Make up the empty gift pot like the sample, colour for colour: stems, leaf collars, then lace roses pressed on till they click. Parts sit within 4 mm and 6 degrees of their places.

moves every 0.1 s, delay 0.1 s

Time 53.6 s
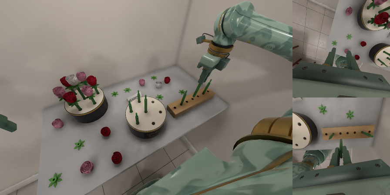C549 R556576335500600501576499565011e619536302 L416561277496600505581500559034e375515216

R461491457
R458492460e477475524
R454492466e469465529
R451491471499500501500
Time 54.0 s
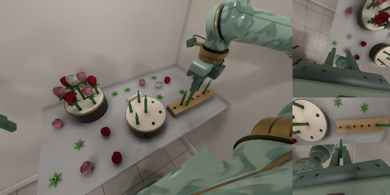C549 R541572318501600502576498565011e610525312 L416560277496600505581500559034e375515216

R448491475
R446492478
R449496481
R456501485
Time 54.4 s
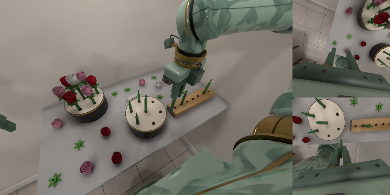C549 R520569308501600501576498565011e588510323 L416560277496600505581500559034e375515216

R470507489
R484509494
R494508497
hold
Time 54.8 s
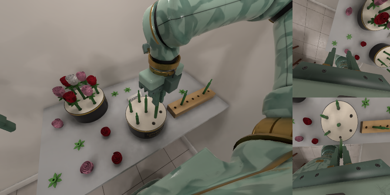C549 R510571305501600501576499565011e579508327 L416560277496600505581500559034e375515216

hold
hold
hold
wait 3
R500507500
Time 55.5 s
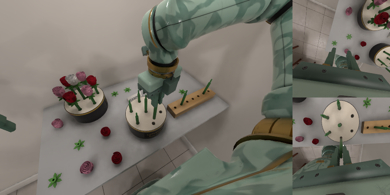C549 R509572304500600500576500565011e579509327 L416560277496600505581500559034e375515216

R500516500
R501525500
R501530500
R501533500500500499500
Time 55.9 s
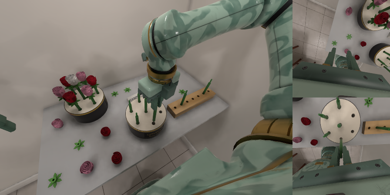C549 R509580305500600500576500565011e577514329 L416560277496600505581500559034e375515216

R501532500
R501529500
R501525500501500500500
R501519501
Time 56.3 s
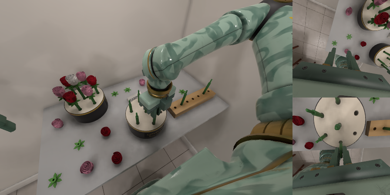C549 R509592304500600499576500565011e575521332 L416560277496600506581500559034e375515216

R502513501
R502507502
R502503502
hold
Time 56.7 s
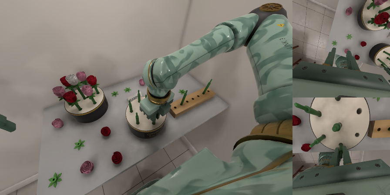C549 R509596304499600500576501565011e575523333 L416560277496600506581500559034e375515216

hold
R502501502
R502499502501500499517
hold
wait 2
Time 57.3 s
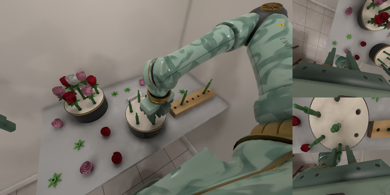C549 R510596305500600501576500565028e575523332 L416560277496600505581500559034e375515216

R500497499
R500489499
R500478500
R501466501
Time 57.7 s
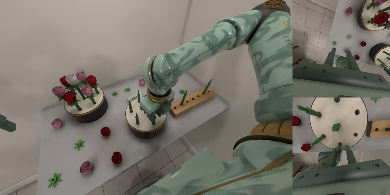C549 R510592305500600501576499565028e575520332 L416560277496600505581500559034e375515216

R505459503
R518466511499500500500
R531478521
R541490529
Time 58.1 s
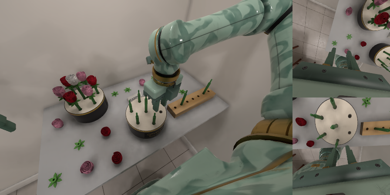C549 R516578310500600501576500565028e587515326 L416560277496600506581500559034e375515216

R545497532
R547501533
R548503533
R548503533
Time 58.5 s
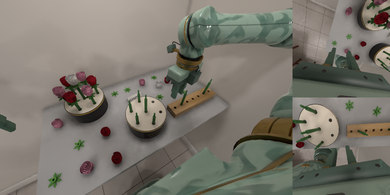C549 R534578323500600500576500565028e607526315 L416560277496600506581500559034e375515216

R548503532
R548503533
R547503533
R548503533
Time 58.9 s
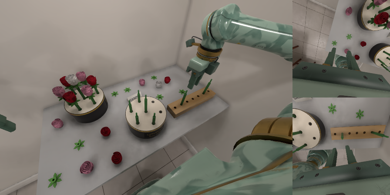C549 R553578337499600500576500565028e618535304 L416560277496600506581500559034e375515216

R548503532
R548503533
R547503533
R544507530
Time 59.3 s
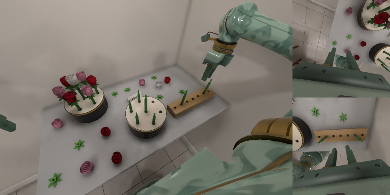C549 R572579351499600500576501565028e621538299 L416560277496600506581500559034e375515216

R539510526
R527513518
R514513509
R506509503
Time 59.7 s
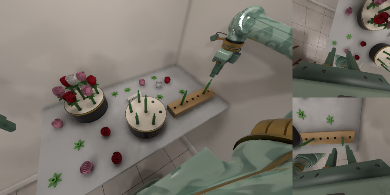C549 R583584359500600500576501565028e622539298 L416560277496600506581500559034e375515216

hold
hold
R500500500
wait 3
R500505499
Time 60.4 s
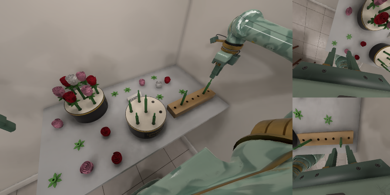C549 R583585360500600500576500565028e622539298 L416560277496600505581500559034e375515216

R500511499
R500519499
R500524499
R500525499
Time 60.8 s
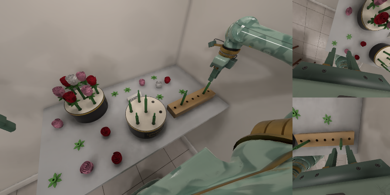C549 R583592359500600500576500565028e622540297 L416560277496600505581500559034e375515216

R500522499
R500516500
R501510500
hold
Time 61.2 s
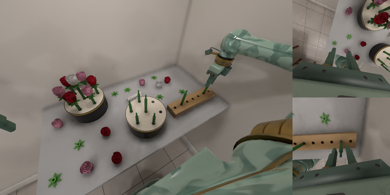C549 R583599359500600500576500565028e622540297 L416560277496600505581500559034e375515216

R500501499
hold
hold
R500499500500500500480
hold
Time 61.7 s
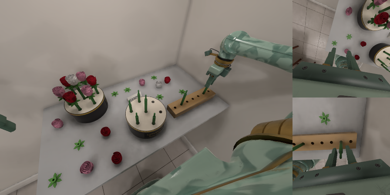C549 R583600359500600500576500565028e622540297 L416560277496600505581500559034e375515216

hold
hold
R500498499
R500489499
R500478499
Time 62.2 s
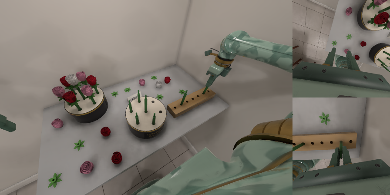C549 R583599359500600500576500565011e622540297 L416560277496600505581500559034e375515216

R499468499
R495463498
R480464494
R465469489
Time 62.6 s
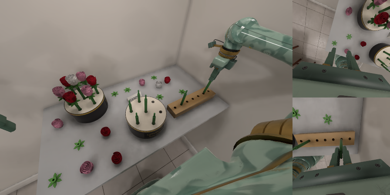C549 R581586359500600500576500565011e622539298 L416560277496600505581500559034e375515216

R453477485
R448484483
R446488482499500501500
R445488482
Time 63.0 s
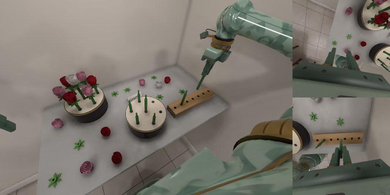C549 R562577352501600501576499565011e616535306 L416560277496600505581500559034e375515216

R444489482e476481525 Le500500499
R445489482
R445488482
R445489481
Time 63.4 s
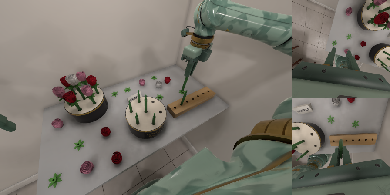C549 R540573344500600500576500565011e605527317 L416560277496600505581500559034e375515216

R445489482
R446490482
R452495484
R461502487
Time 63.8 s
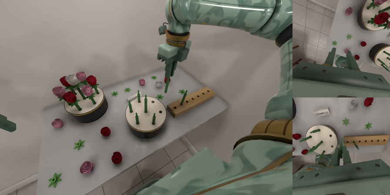C549 R518569337501600500576500565011e588519326 L416560277496600505581500559034e375515216

R476507493
R490508497
R498506499
R500502500
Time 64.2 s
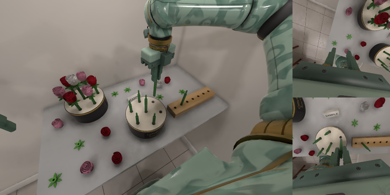C549 R509572334500600500576500565011e582519329 L416560277496600505581500559034e375515216

hold
hold
hold
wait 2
R499506499501500500500
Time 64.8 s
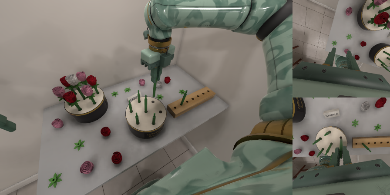C549 R509572334500600500576500565011e583519329 L416560277496600505581500559034e375515216

R499514499
R499524500
R500530500
R500532500501500499500
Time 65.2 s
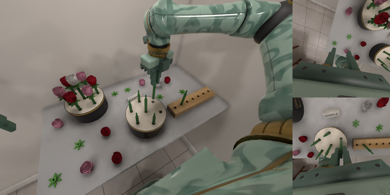C549 R509579334500600500576500565011e582523330 L416560277496600506581500559034e375515216

R501531500
R501529500
R501525500
R501518500
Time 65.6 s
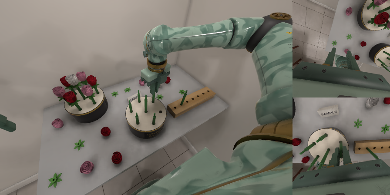C549 R509592334500600501576500565011e582530331 L416560277496600506581500559034e375515216

R501512500
R501506500
hold
R501500501
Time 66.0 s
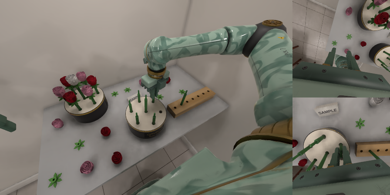C549 R508596334500600500576500565011e582531332 L416560277496600506581500559034e375515216

hold
R500500500500500500500
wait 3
R501500500500500500517
hold
hold
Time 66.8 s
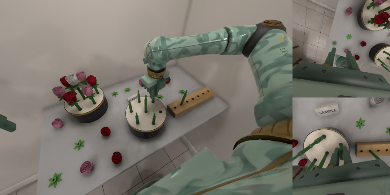C549 R509596334499600500576500565028e582532332 L416560277496600505581500559034e375515216

hold
R500498499
R500492500
R500483500501500500500
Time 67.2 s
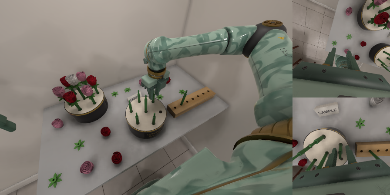C549 R509596333500600500576500565028e582531331 L416560277496600505581500559034e375515216

R501471500
R502462499
R512464500
R526472502499500500500
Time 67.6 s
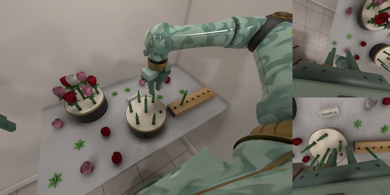C549 R509583334500600502576499565028e584524330 L416560277496600505581500559034e375515216

R540486503
R550495504
R554502504
R554505504
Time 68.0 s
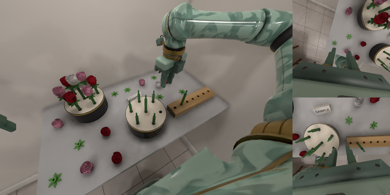C549 R526578336499600501576500565028e601527320 L416560277496600505581500559034e375515216

R549509504
R543513504
R530515502
R515513501
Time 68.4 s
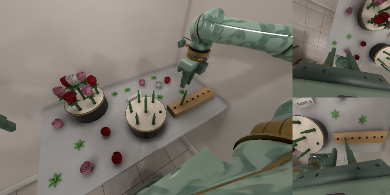C549 R545582338499600501576500565028e614534309 L416560277496600506581500559034e375515216

R505508500
hold
hold
hold
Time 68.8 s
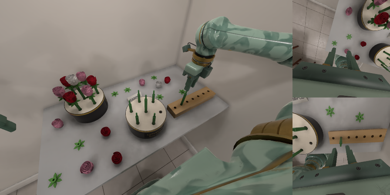C549 R548585338500600501576500565028e615535308 L416560277496600505581500559034e375515216

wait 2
R499505500
R499511501
R499519501
R499525500500500499500
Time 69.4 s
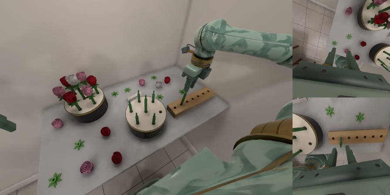C549 R547588338500600501576500565028e614535309 L416560277496600506581500559034e375515216

R499525500
R500522500
R501516500
R501510499
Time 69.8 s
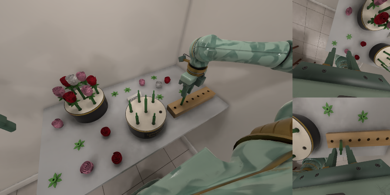C549 R547598338501600500576500565028e614537309 L416560277496600505581500559034e375515216

R500504500
R500501500
hold
hold
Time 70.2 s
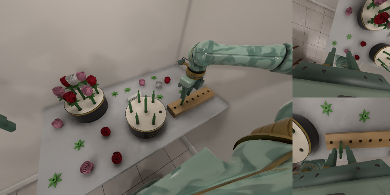C549 R547600338500600500576500565028e614537309 L416560277496600505581500559034e375515216

R500499499500500500480
hold
hold
hold
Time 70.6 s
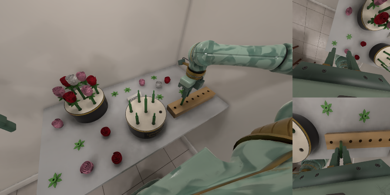C549 R547600338500600500576500565011e614537309 L416560277496600505581500559034e375515216

R500495500
R500487500
R500477499
R499468499
R493463495499499500500
